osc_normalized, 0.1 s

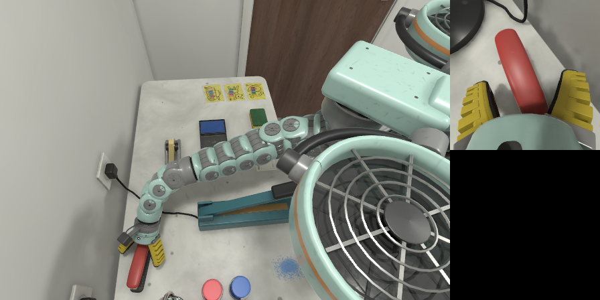R 497 498 41, -24 64 -73, 94 35 0, 77. Camera 241 464 797, 33 -45 -83, -78 -63 3

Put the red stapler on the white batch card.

[-0.003, 0.011, -0.021, 0.000, 0.000, 0.000, -0.74]
